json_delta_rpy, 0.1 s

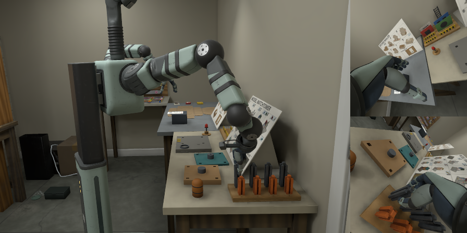R 300 -506 880, 0 0 -100, 48 88 0, 18, tips 13 19 104, 13 61 105, 5 37 62, -8 34 56. L 422 252 1073, 0 0 -100, -100 0 0, 81, tips 13 10 103, 18 -89 104, 3 -89 105, -11 -90 102. Base. Camera -286 -1162 1267, 46 86 -22, 88 -47 -4

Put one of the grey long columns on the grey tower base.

{"right": {"grip": 0.14}}
